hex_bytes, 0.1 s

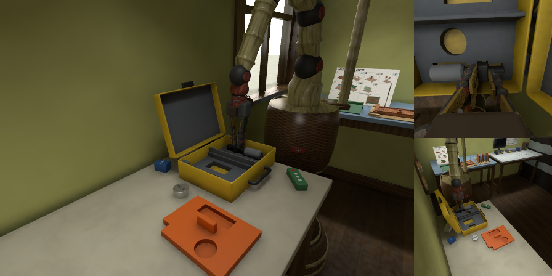R 123 384 880, 0 100 0, -77 0 64, 21. Base. Camera 454, -1 38 92, 100 2 0

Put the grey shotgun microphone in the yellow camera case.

8057FD81A800800800E79800800800
